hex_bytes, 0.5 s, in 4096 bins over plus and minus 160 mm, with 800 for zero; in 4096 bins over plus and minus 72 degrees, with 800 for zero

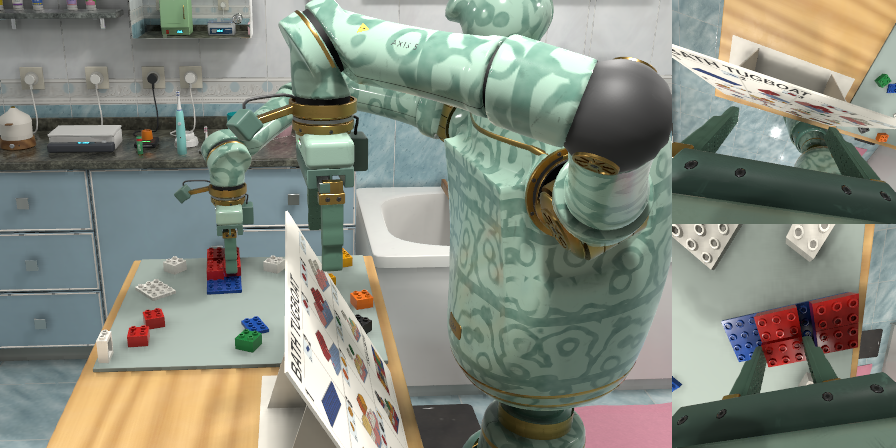R -197 576 1339, 0 100 0, -15 0 99, 46. L -12 305 773, 1 100 0, -15 1 99, 110. Base. Camera 619, 0 35 94, 100 0 0

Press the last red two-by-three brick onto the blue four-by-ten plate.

7FE7F78CE800800800AD5800800800800800800000800800800
